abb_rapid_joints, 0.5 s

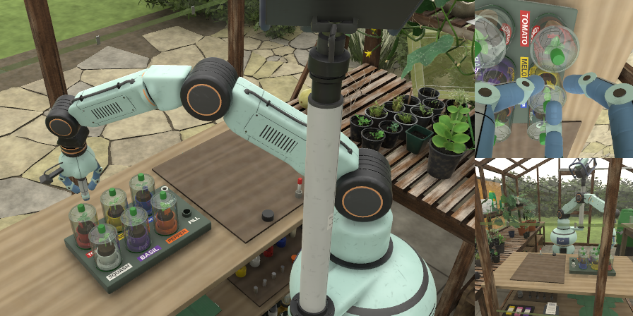R joints -35 51 60 -11 62 62, 566 363 217, 14 -6 -99, 92 -37 15, 24, tips 0 -20 146, 17 10 146, -18 10 146. Torso joints 320. Base. Camera -423 753 1076, 58 -55 -60, -68 -73 1
MoveAbsJ [-35.5,51.3,59.8,-11.4,61.6,62.3], vmax, fine, tool0;
g_MoveTo 23.9;
Set_thumb [0.0,-19.9,146.0];
Set_index [17.1,9.5,145.6];
Set_middle [-17.6,10.2,146.1];
Set_torso [320.0];
Set_base [0.0,0.0,0.0];

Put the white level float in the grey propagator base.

MoveAbsJ [-28.2,35.2,88.8,-10.0,47.8,50.7], vmax, fine, tool0;
g_MoveTo 26.0;
Set_thumb [0.0,-20.1,146.0];
Set_index [18.2,10.5,146.1];
Set_middle [-18.3,10.5,146.1];
